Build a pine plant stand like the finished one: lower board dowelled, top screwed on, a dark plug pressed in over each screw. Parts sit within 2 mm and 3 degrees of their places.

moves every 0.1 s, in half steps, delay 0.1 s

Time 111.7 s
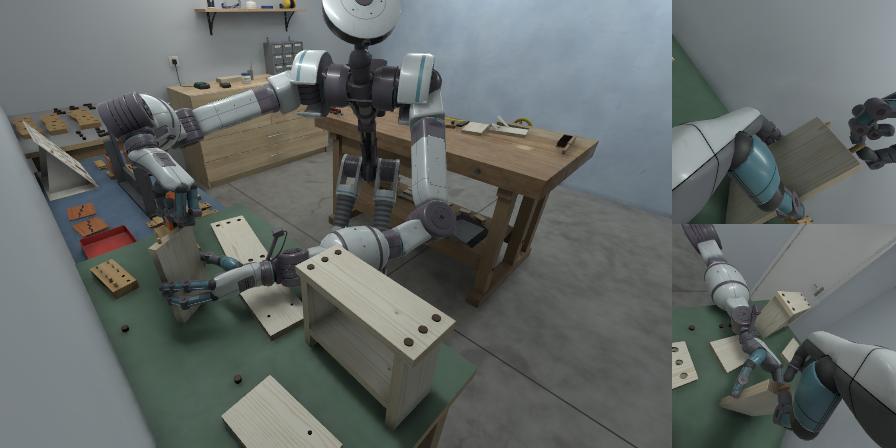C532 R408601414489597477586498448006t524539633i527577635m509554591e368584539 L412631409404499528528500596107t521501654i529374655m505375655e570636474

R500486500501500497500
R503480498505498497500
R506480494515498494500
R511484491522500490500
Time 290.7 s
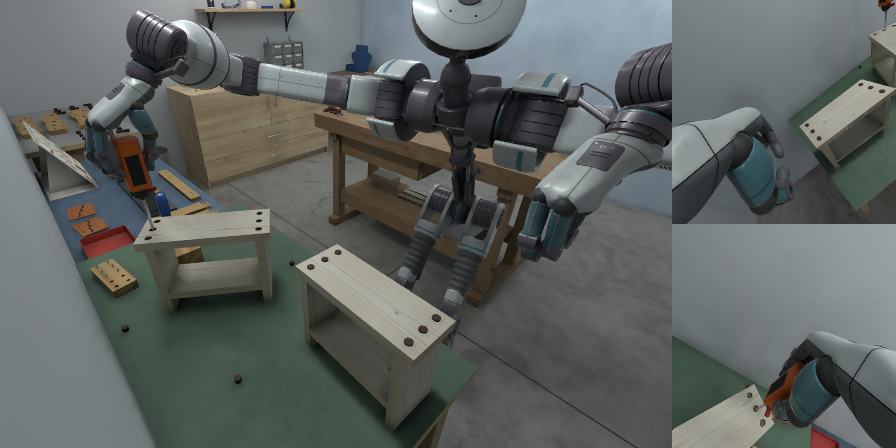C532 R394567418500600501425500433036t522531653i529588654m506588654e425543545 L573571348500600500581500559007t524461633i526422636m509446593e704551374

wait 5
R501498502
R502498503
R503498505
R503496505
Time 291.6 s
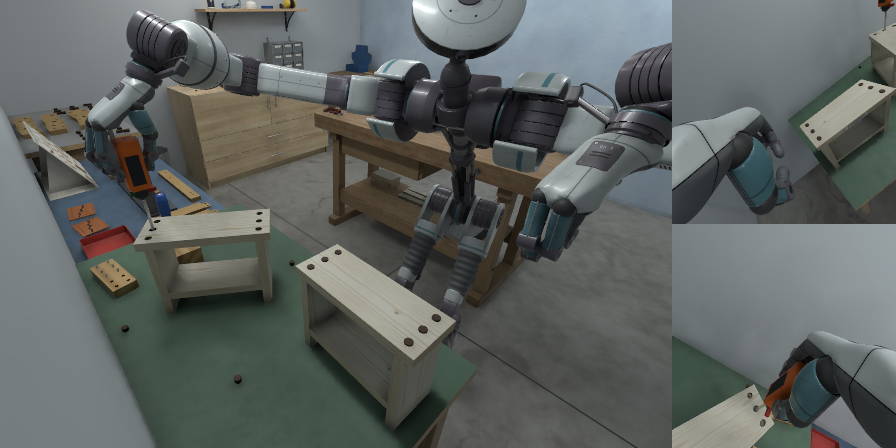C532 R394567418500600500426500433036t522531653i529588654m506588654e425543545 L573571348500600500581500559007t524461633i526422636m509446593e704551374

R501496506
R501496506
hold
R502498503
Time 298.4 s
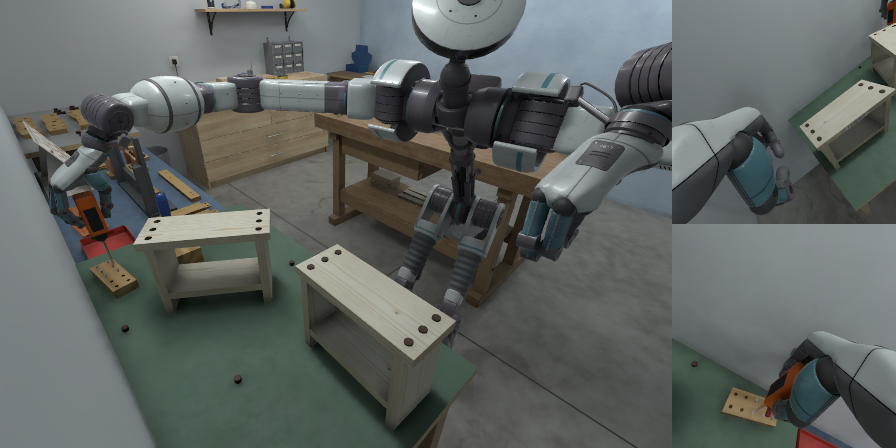C532 R346607436501600501425502434036t521531653i530588654m506588654e424558550 L573571348500600500581500559007t524461633i526422636m509446593e704551374

hold
hold
R503500501
R505502502
R507504501
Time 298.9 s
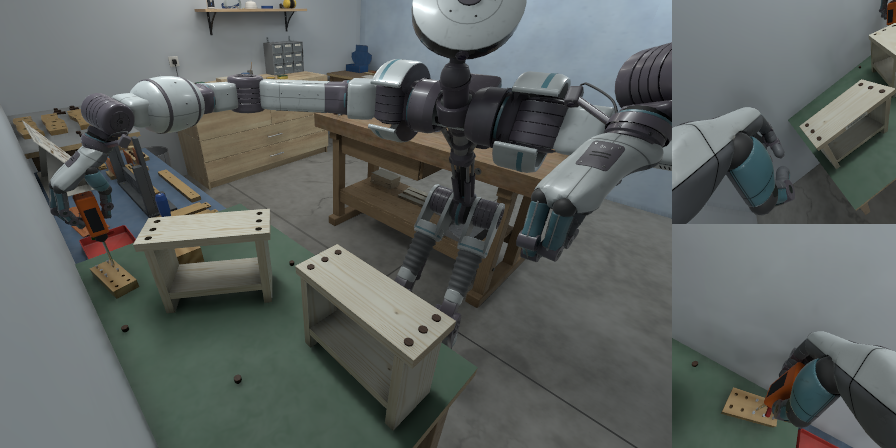C532 R346607436501600501425502434036t521531653i530588654m506588654e424558550 L573571348500600500581500559007t524461633i526422636m509446593e704551374

R507508501
R505510502
R501510502
R500510500
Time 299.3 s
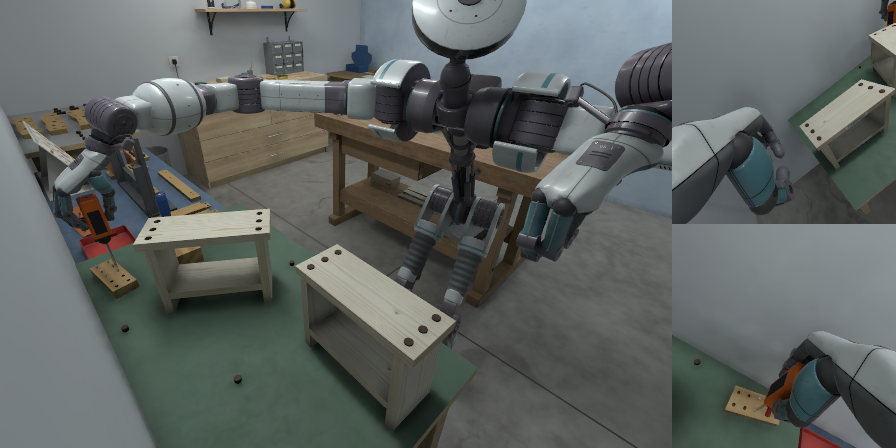C532 R347610436501600501425502434036t521531653i530588654m506588654e425559551 L573571348500600500581500559007t524461633i526422636m509446593e704551374

R500510500
R500512500
R500510500t503522494
hold
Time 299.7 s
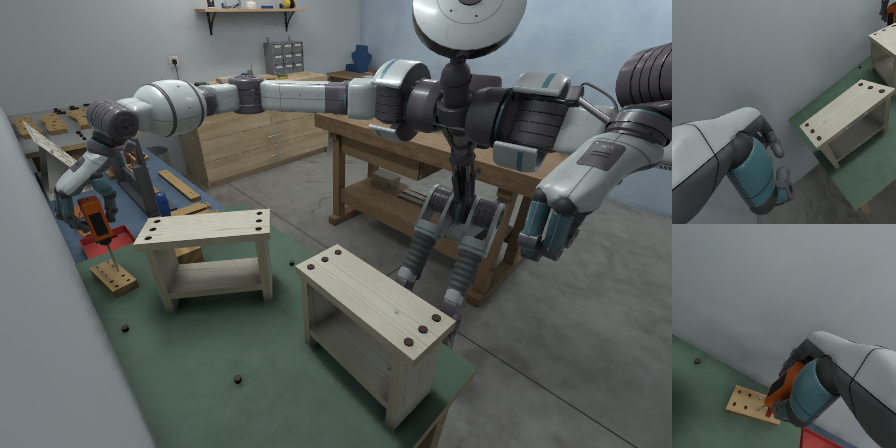C532 R348610436501600501425501434036t521531653i530588654m506588654e425559551 L573571348500600500581500559007t524461633i526422636m509446593e704551374

R498510501
hold
hold
hold
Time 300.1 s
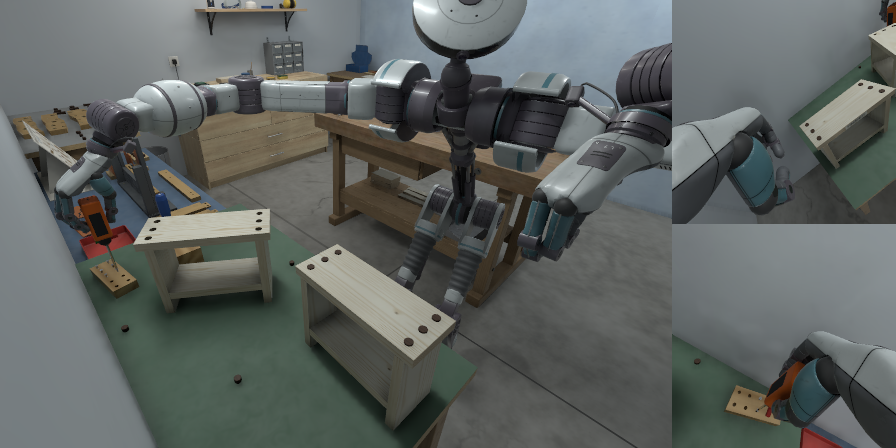C532 R348610436500600501425501434036t522531653i530588654m506588654e425559551 L573571348500600500581500559007t524461633i526422636m509446593e704551374

hold
hold
hold
hold
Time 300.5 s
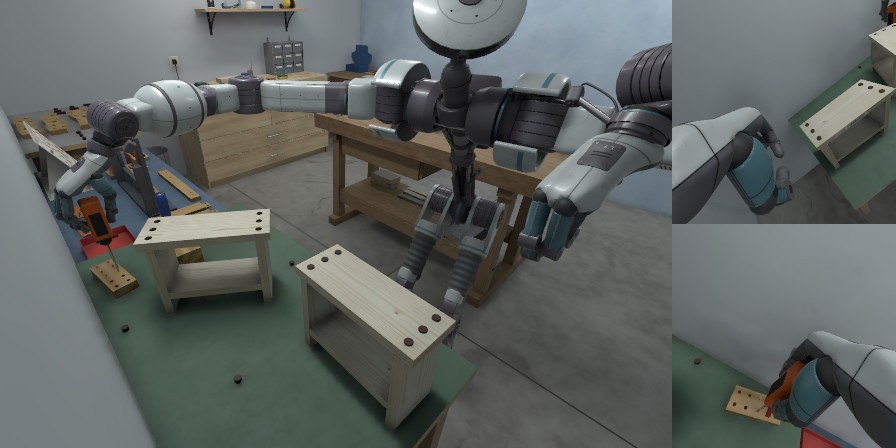C532 R348610436501600501425501434036t522531653i530588654m506588654e425559551 L573571348500600500581500559007t524461633i526422636m509446593e704551374

hold
hold
R498504501
R498498501
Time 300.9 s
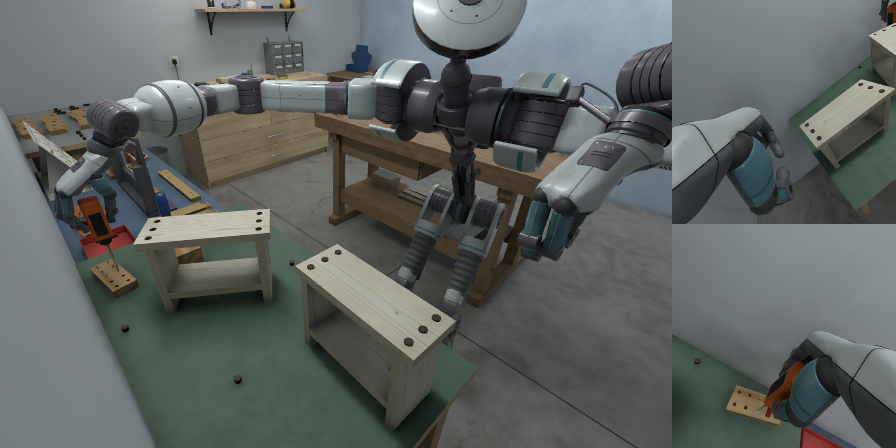C532 R348610436501600501425501434036t522531653i530588654m506588654e425559551 L573571348500600500581500559007t524461633i526422636m509446593e704551374

R498488501
R500476500
R500464500
R503460501501498502500
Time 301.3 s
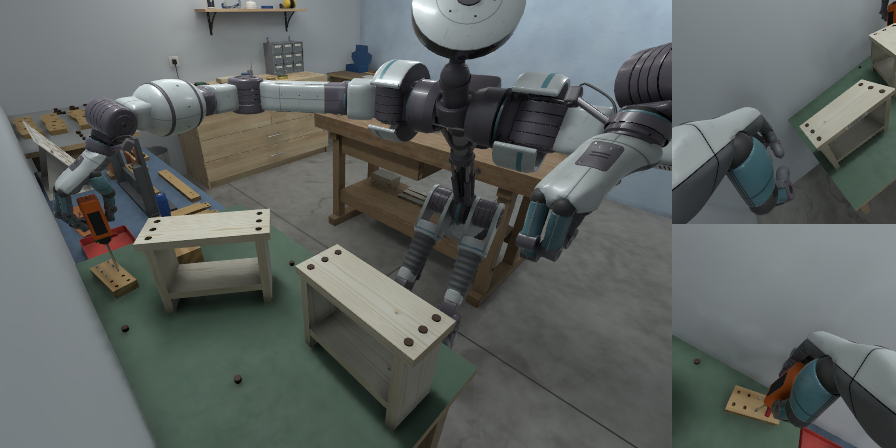C532 R347608436501600501425502434036t522531653i530588654m506588654e425558551 L573571348500600500581500559007t524461633i526422636m509446593e704551374

R504456500501496502500
R509450495500494500500e500480496
R517434490499490498500e501474497
R529420486500486500500
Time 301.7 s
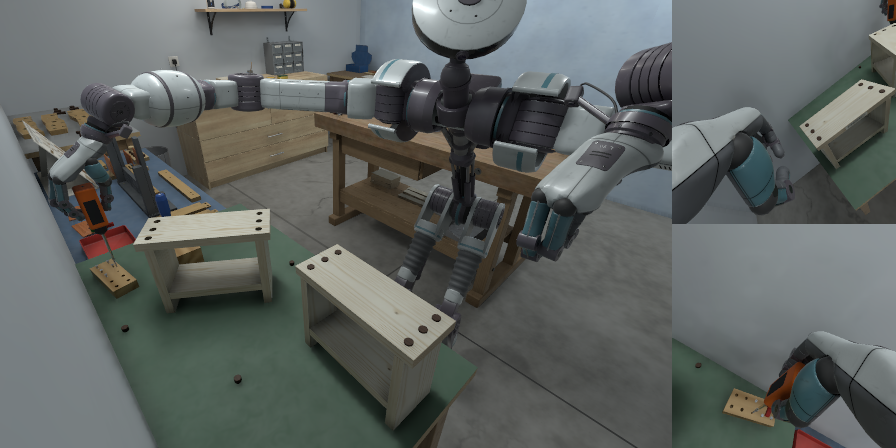C532 R348599436501600501427501432036t522531653i530588654m506588654e425554551 L573571348500600500581500559007t524461633i526422636m509446593e704551374

R546412483502482499500
R556400477500478500500
R566402474500478500500
R568406473500478500500e500468488
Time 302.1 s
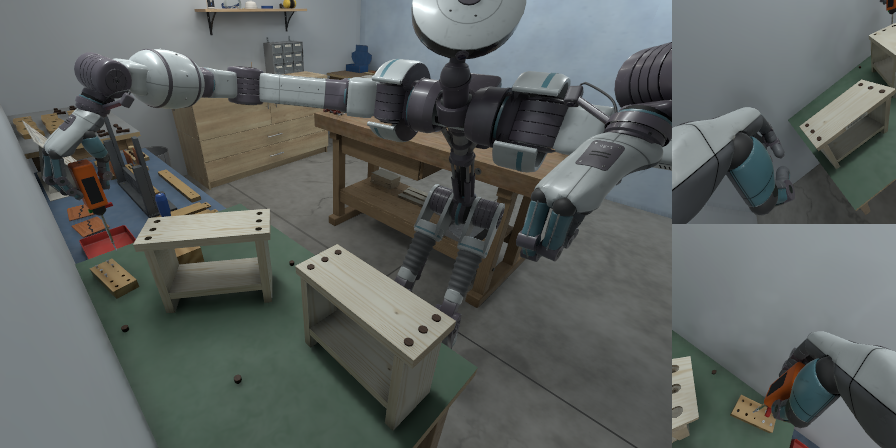C532 R358581432500600502437501422036t522531653i530588654m506588654e425550550 L573571348500600500581500559007t524461633i526422636m509446593e704551374

R571406471501478497500e501464486 Le499494503
R573408470501478497500e502468483
R576416468502476499500e501472477 Le496508498
R580416466500476500500e502472478
